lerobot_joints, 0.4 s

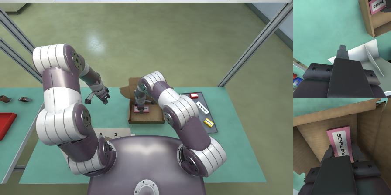R joints -32 65 20 72 -1 22 -58, 435 41 26, 0 -1 -100, 100 2 0, 54. L joints 13 20 34 101 -1 26 -51, 399 271 202, -2 1 -100, -63 -77 1, 0. Torso joints 880. Base. Head 0 58. Camera 12 2 881, 53 0 -85, 0 -100 0
{"right_j1.pos": -31.7, "right_j2.pos": 65.0, "right_j3.pos": 20.4, "right_j4.pos": 72.4, "right_j5.pos": -1.1, "right_j6.pos": 22.4, "right_j7.pos": -58.3, "right_grip.pos": 58, "left_j1.pos": 13.0, "left_j2.pos": 20.3, "left_j3.pos": 33.9, "left_j4.pos": 100.6, "left_j5.pos": -1.4, "left_j6.pos": 26.3, "left_j7.pos": -51.1, "left_grip.pos": 0, "t1.pos": 879.9, "forward.pos": 0.0, "left.pos": 0.0, "turn_left.pos": 0.0, "pan.pos": 0.1, "tilt.pos": 58.1}

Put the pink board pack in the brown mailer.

{"right_j1.pos": -31.6, "right_j2.pos": 66.1, "right_j3.pos": 20.7, "right_j4.pos": 71.8, "right_j5.pos": -0.8, "right_j6.pos": 21.3, "right_j7.pos": -58.4, "right_grip.pos": 69, "left_j1.pos": 13.0, "left_j2.pos": 20.4, "left_j3.pos": 33.9, "left_j4.pos": 100.5, "left_j5.pos": -1.4, "left_j6.pos": 26.3, "left_j7.pos": -51.1, "left_grip.pos": 0, "t1.pos": 879.9, "forward.pos": 0.0, "left.pos": -0.1, "turn_left.pos": 0.0, "pan.pos": 0.0, "tilt.pos": 58.0}
